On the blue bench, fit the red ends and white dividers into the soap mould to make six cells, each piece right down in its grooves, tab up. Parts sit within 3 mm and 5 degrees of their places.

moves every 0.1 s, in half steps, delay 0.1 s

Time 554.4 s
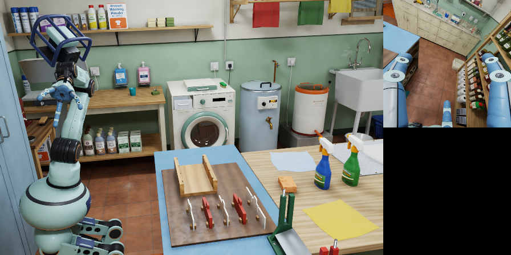C521 R373586533513543411401510490142t500418647i571541647m429541647e352597666

hold
R500496500e497496499
R500488500e486486499
R497478499e478472499
R492466498e485462498
R489456497501500497500e502460499
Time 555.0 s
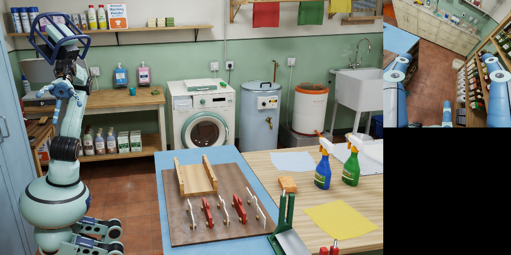C521 R372582533513543411401511490142t500418647i571541647m429541647e350594666

R489450497e514458496
R492452498501500497500e508458498
R493458497e492458498
R495460499e487458498
R495462499e495462499
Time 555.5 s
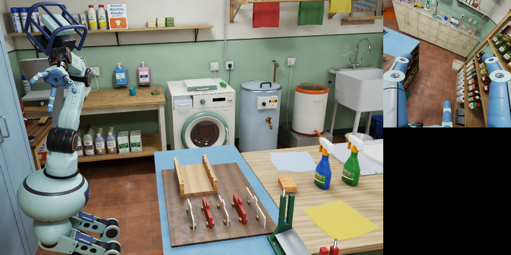C521 R370569532514543411401512490142t500418647i571541647m429541647e350582665

R497462499501500497500e496462500
R497462499e493460500
R497460499e493458500
R498458501501500497500e497458499
R500458500e497458499
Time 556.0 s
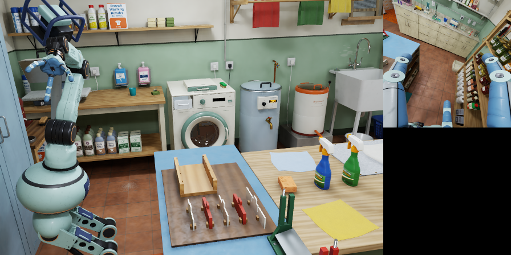C521 R369558532515543411401514490142t500418647i571541647m429541647e349571665

R500462500e496460500
R499462498501500497500e498460501
R499458498e503456501
R500456500501500497500e500456500
R500458500501500497500e501456502
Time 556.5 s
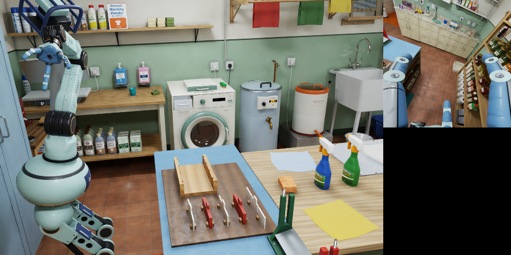C521 R369547532516543411402517490142t500418647i571541647m429541647e349559665

R498458501500500496500e501454502
R498454501501500495500e501450502
R500458500501500495500e494448501
R502468499502500496500e483454503
R500482500501500497500e487472501
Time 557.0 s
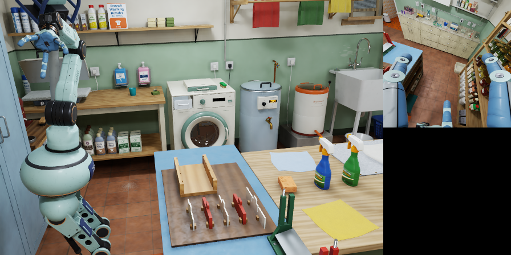C521 R369535532518543412403521491142t500418647i571541647m429541647e348546665

hold
hold
hold
hold
hold
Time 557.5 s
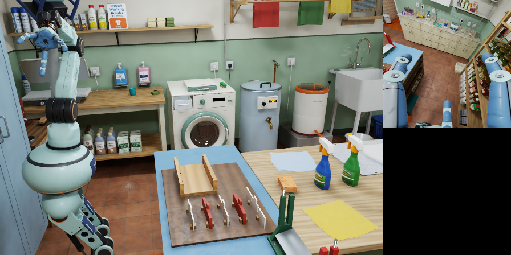C521 R368534532518543412403522491142t500418647i571541647m429541647e347543665

hold
B502496500
B505491500
B508485500
B511479500
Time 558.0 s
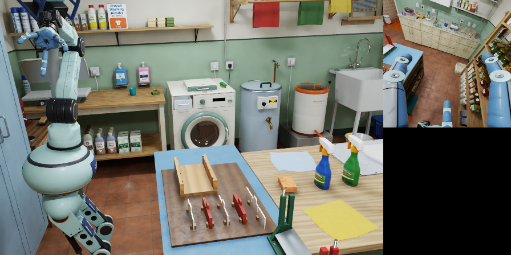C521 R370534530518543412403522491142t500418647i571541647m429541647e348543664

B514474500
B516470500
B517467500
B518466500
B518465500
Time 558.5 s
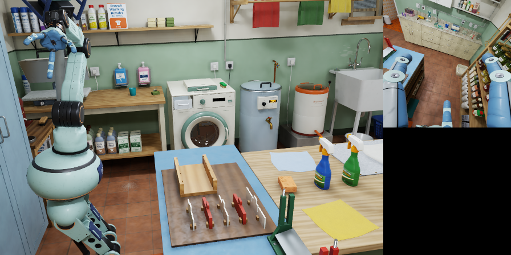C521 R383534517518543412403522491142t500418647i571541647m429541647e359543652

B518466499
B517468499
B516471500
B513475500
B511479500
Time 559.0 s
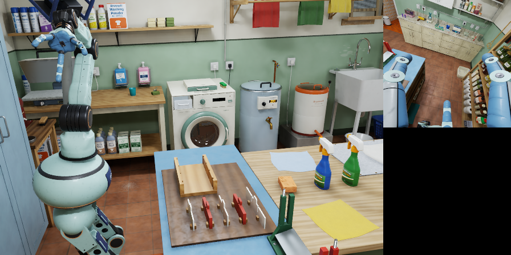C521 R397534502518543412403522491142t500418647i571541647m429541647e373543636

B508484500
B505490500
hold
hold
hold
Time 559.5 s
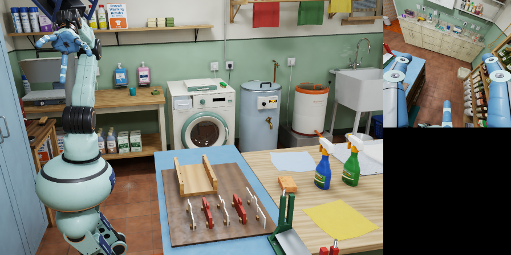C521 R401534496518543412403522491142t500418647i571541647m429541647e379542630

hold
hold
hold
hold
hold
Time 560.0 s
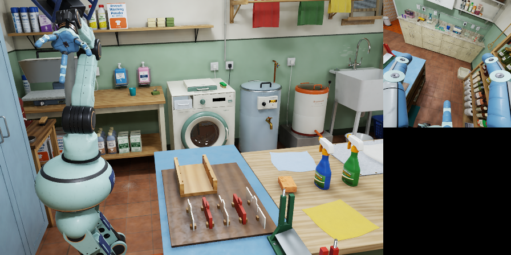C521 R401534497518543412403522491142t500418647i571541647m429541647e379543630

R504508495503498498500t500512500i490494500m510494500
R512520488508494498500
R523538477516490495500t500510499i491495499m509495499
R534556468523484491500t500506499i491495499m509495499
R547574458527476483500t500506500i490495500m510495500
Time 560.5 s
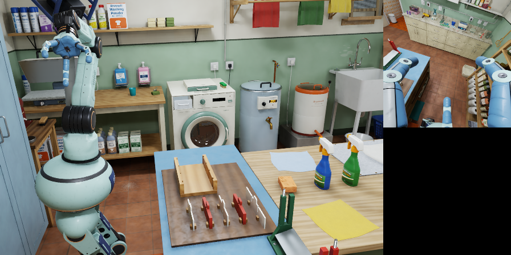C521 R405540493524550417404526487121t500431647i559534647m441534647e381540627

R557586451530470477500t500506500i490494500m510494500
R565590449530466472500t500506500i489494500m511494500
R569590451526466470500t500507500i490494500m510494500
R575590457520470467500t500508500i490494500m510494500
R579588464516474469500t500509500i490494500m510494500
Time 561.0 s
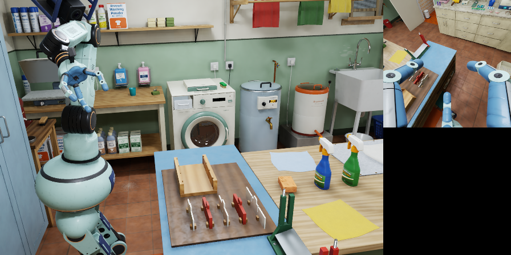C521 R422564481557560444419551472090t500441647i544525647m456525647e386525605

R587588473512478474500t500509500i490494500m510494500
R591586480510484478500t500509500i490494500m510494500
R594584490509490483500t500511500i490494500m510494500
R598582497507494489500t500512500i495497500m504497500
R600580507508496498500t500512500i496498500m504498500
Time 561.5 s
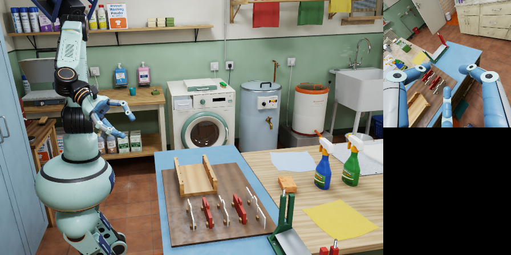C521 R448587475576551460436569467057t500457647i529517647m471517647e384515578

R600578514508498505500i499500500m501500500
R602576522504498511500t500506499i489494497m512494497
R603576527503498517500t500504500i499499500m501499500
R605574530502498522500t500510497i489494496m511494496
R604572533499496526500t500502500i504502501m496502501
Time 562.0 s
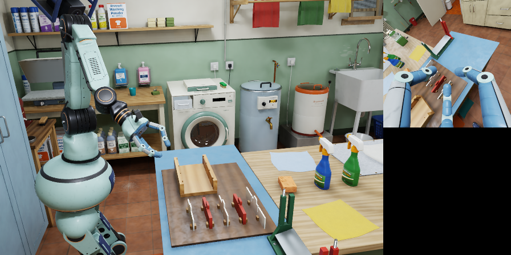C521 R476609480571561465430565470039t500469646i523513646m478513646e392515558

R603570536496496528500t500499501
R604568537493496527500
R606568541490498530500
R605568539485500530500
R606570541483502526500
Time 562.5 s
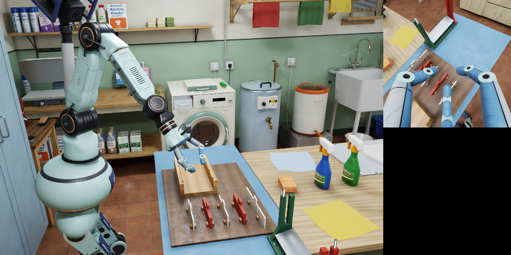C521 R505629490553576462416541465043t500470647i526515646m475515646e414522548

R605568542482506525500
R605568542479510524500
R601572544480514521500
R590574544484518519500
R578574544485520518500
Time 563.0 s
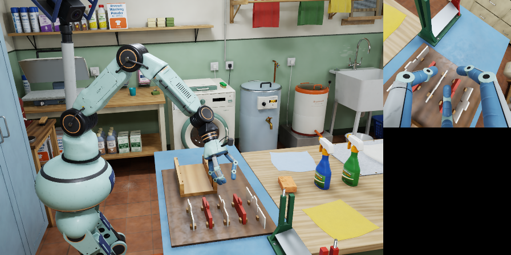C521 R532649501530578445406515470043t500470647i526515646m474515646e445543551

R558566538490520515500
R537556531494518513500
R520538521498512508500
R510522513500506504500
R505508504
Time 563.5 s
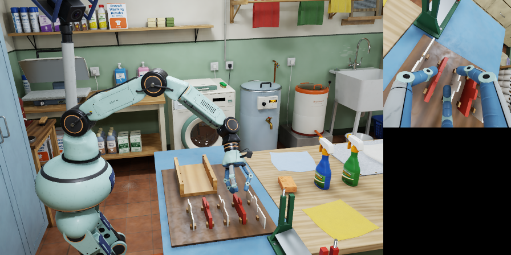C521 R543664510510577437401500485043t500470647i526515646m474515646e464568556

hold
hold
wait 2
R500508500t500505500i496498500m504498500
R500518500
R501530502t500505500i496498500m504498500
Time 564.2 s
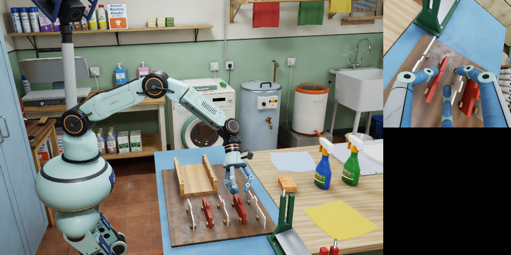C521 R543666510510577438401500485039t500473647i524514646m476514646e465571557

R501538502t500505500i496498500m504498500
R498542501t500505500i496498500m504498500
R500536500t500505500i496498500m504498500
R500526500500498500500t500505500i496498500m504497500
R501514502t500505500i496498500m504497500
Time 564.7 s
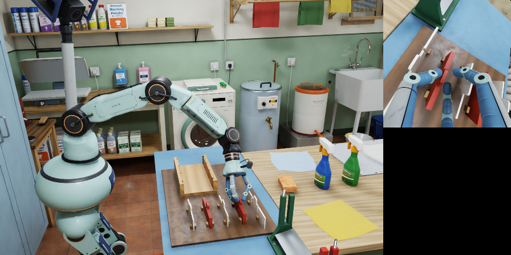C521 R543676510510577437401500485025t500481647i519511646m482511646e467577557

Rt500505500i496497500m504497500
Rt500505500i496497500m504498500
Rt500499500i496497500m504497500
Rt500499499i496498500m505496499
Ri496498500m505496499
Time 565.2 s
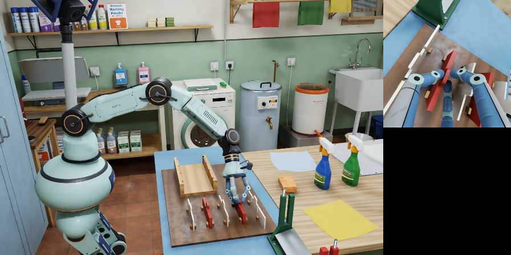C521 R544677510510577438401500484015t500484647i513507647m487509647e467578557

Ri496498500m505496500
Ri496497500
Ri495497500m504496500
Rt500501500i495497500m505496500
Rt500505498i494496496m506495496
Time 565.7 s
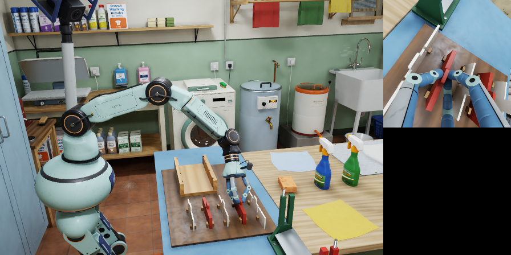C521 R544677510510577438401500484008t500482647i507504647m493506647e467578557

Rt500517492i481489486m518488486
Rt500526485i471484474m528482473
Rt500528483i469483470m530482470
Rt500527483i468482470m530482471
R500498500t500522487i474485478m525485479
R500492500t500519489i477487481m522486482
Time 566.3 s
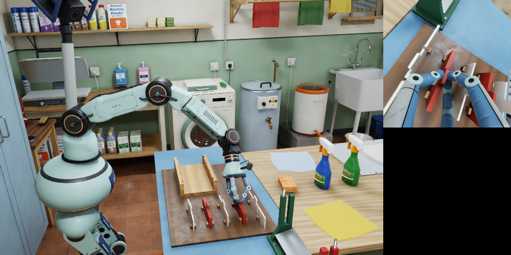C521 R544677510510577438401500484002t500485646i506503646m496503645e467578557

R500480500
R500462500
R498444504500496500500
R492426514500486500500
R484418528500476500500t500521488i475486479m523485480
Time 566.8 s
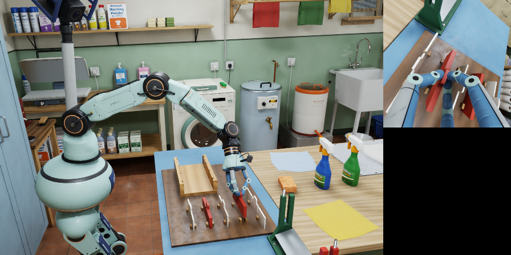C521 R543667511512577438402500482002t500485646i506503646m496503645e465572557

R469422549500466500500t500523486i472484476m526484477
R458436570500458500500t500526484i470483472m529482473
R451458588501452502500t500527483i469482470m530482471
R443476600501450502500
R439490604500452500500
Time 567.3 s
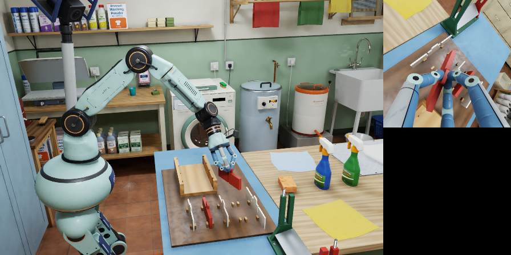C521 R533650529535577446416500446002t500485646i506503646m496504645e449546563

R440498606501452502500
R441502608501450502500
R440502606501450502500
R440502606501450502500
R440502606503452501500
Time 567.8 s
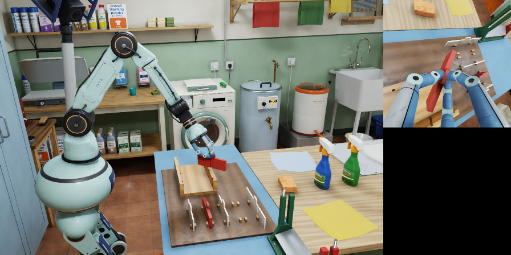C521 R517650560555577467450499414001t500485646i506503646m496504645e434532572

R443502607503452501500
R445502606501450502500
R445506603501450502500
R448512599503452501500
R457520584503460501500
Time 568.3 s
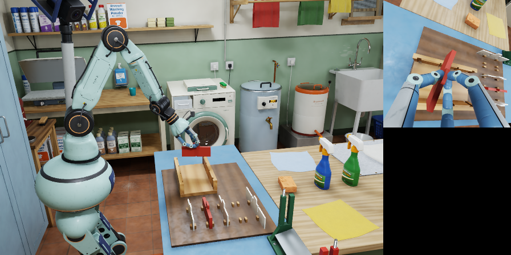C521 R501651589563577496494499400001t500485646i506503646m496504645e423526577

R469524565503468501500
R484524540502478499500
R493520519500488500500
R498512508t500524486i471483474m527483475
R499508503t500519489i477487481m522486482
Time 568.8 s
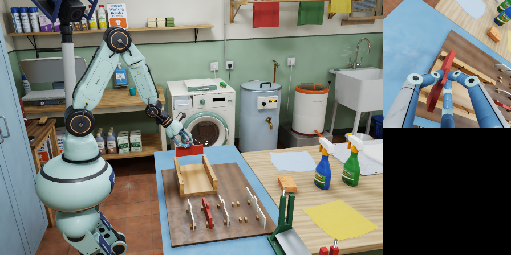C521 R494657602563577509516499401002t500485646i506503646m496504645e424528581

R503506501
hold
hold
hold
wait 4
R500502500502502499500
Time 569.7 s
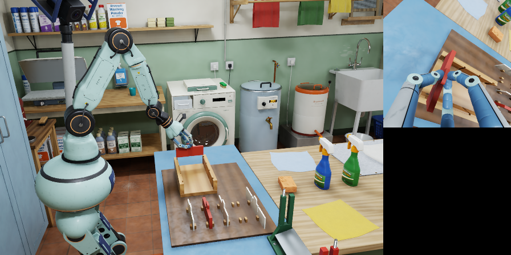C521 R495658602563577510516500401002t500485646i506503646m496504645e426529582

R501506502501504497500
R501508502499504498500
R501508502
R501508502500502500500
R500510500
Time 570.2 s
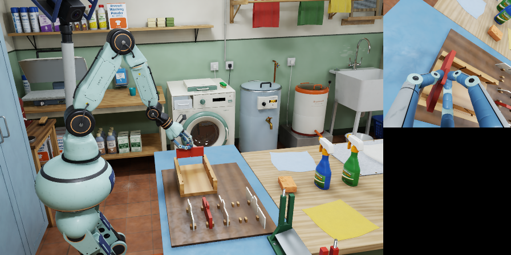C521 R495659603564577508513500401002t500485646i506503646m496504645e427530583

R500510500
R500508500
R498506501
R498506501
hold
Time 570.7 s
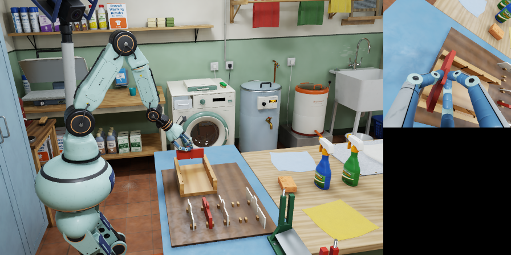C521 R495662603564577508513500401002t500485646i506503646m496504645e429532584

hold
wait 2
R500502500
R500508500
R502514499
R502520499
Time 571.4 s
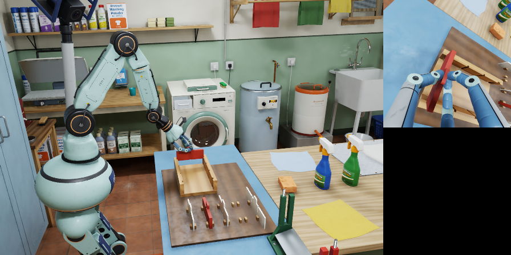C521 R495663603564577508513500401002t500485646i506503646m496504645e430533585

R499524498
R500526500
R500528500
R500526500
R500520500
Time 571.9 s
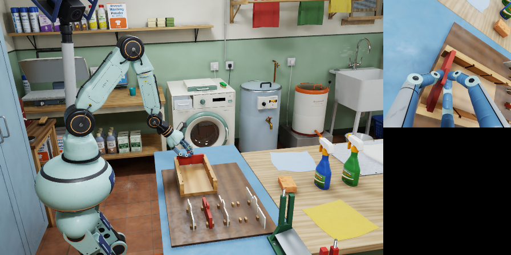C521 R495670603564577508513500401002t500485646i506503646m496504645e436538587

R500514500
R500508500
R500504500
hold
hold
hold
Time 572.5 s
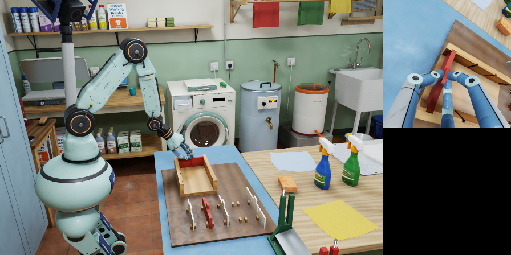C521 R495673603564577508513500401002t500485646i506503646m496504645e439541589

R500500500t500510495i487493492m512492492
R500498500t500499500i499500500m501500500
R500496500t500498500i502501500m498501500
R499494498t500497500i503502500m497502500
R499488498t500491500i512507500m488507500
R500482496500496500500t500487500i513507500m486507500
R503474486500490500500t500493500i510506500m488506500
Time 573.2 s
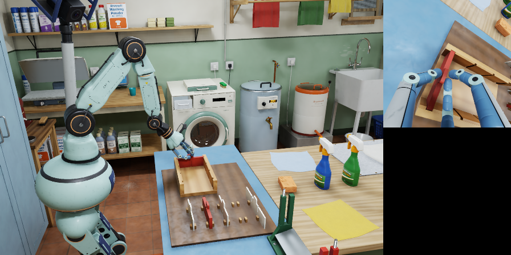C521 R495671602564577508513500401019t500477646i514508647m489508646e437539588

R507468473500486500500t500501500m493503501
R507470458501480502500i502502500
R511476449501474502500
R514482442500472500500m499500500
R511490442500474500500
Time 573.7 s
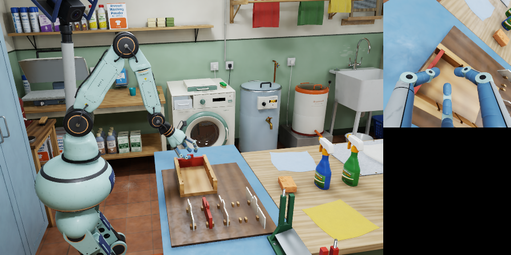C521 R497664592561577519531500405033t500475646i521512647m479512647e434533576

R512496439501472502500
R512498439501472502500
R513500436501472502500
R515500435500470500500
R516500430500466500500
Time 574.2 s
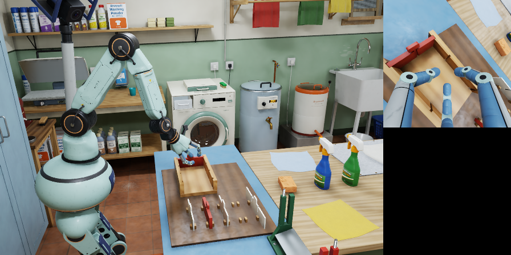C521 R501663575553577535555500416033t500475646i521513647m479512647e436533561

R516500425500464500500
R517502415499462503500
R520502406499458503500
R524500397500452500500
R525500387500448500500
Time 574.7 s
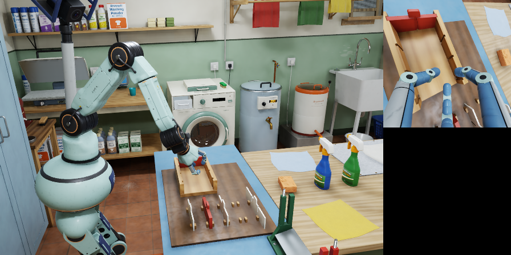C521 R506662552537578551581500441033t500475646i521513647m479512647e440540543

R525502380498446501500
R527504378498446501500
R527506378497446499500
R525512387497448499500
R522522405497454499500
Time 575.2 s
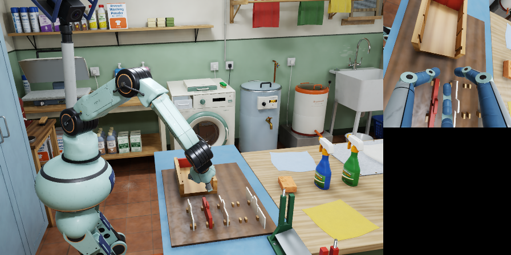C521 R512663519507579561599500489033t500475646i521513647m479512647e449560523

R519528428500464500500
R513528452500474500500
R509526476499484498500
R508518493
hold
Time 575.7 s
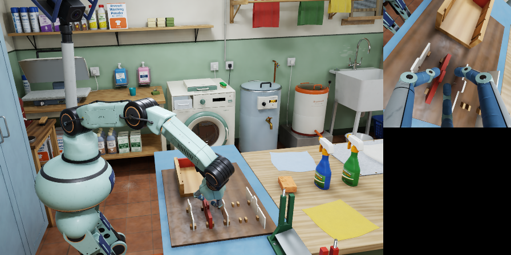C521 R514670503490579560599501515033t500475646i521513647m479512647e455586513

R501502502
hold
hold
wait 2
R500506500t500505500i496497500m504497500
R502512499500498500500
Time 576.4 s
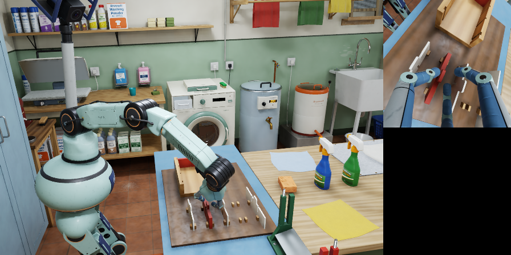C521 R515670504491579560599500515033t500475646i521513647m479512647e455587513

R502518499t500505500i496497500m504497500
R502522499t500505500i496498500m505498500
R500524500t500505500i496498500m505498500
R500520500t500505500i496498500m505498500
R500514500t500505500i495497500m505497500
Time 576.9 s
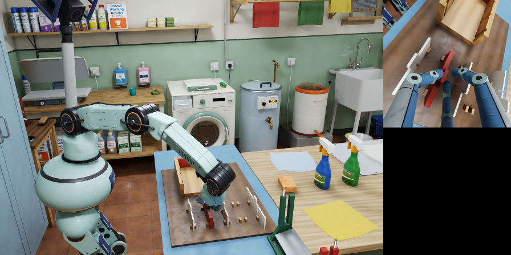C521 R515676503490579560599500516018t500484646i516509647m485509647e456592512

R500510500t500505500m505497500
Rt500499500i500499500m505497500
Rt500510494i488492492m512492492
Rt500521487i476485482m522486482
Rt500529481i470481474m528482473
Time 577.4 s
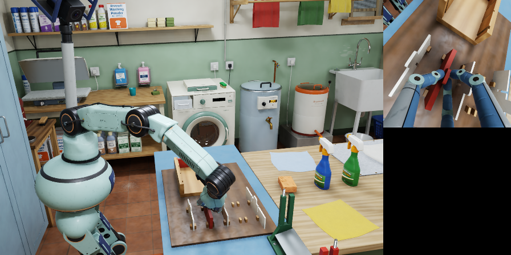C521 R515678503490579560599500516008t500486647i510507646m493506646e456593512

Ri476482478m524482477
Ri477482480
Ri475483477m523482478
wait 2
R502490499
R502480499m522481478
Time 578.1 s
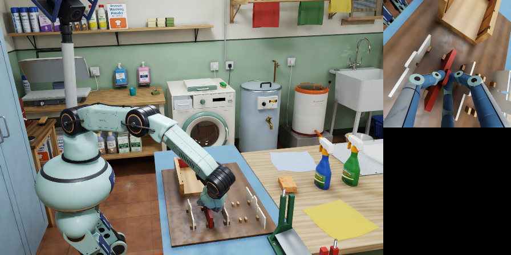C521 R515678503490579560599501516002t500488646i505506643m495505644e456593512

R500464500500502500500
R498448501502506499500
R497434507502518499500m526483475
R495430515500530500500
R490432527498544501500
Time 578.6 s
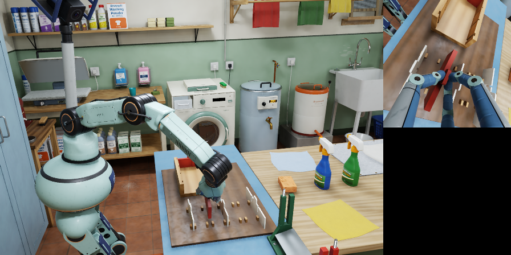C521 R515664504496579561600500506002t500488646i505506643m495505644e454582513

R484442540500556500500
R481454554500562500500
R480466564500564500500
R478478572500564500500
R477488574501564502500
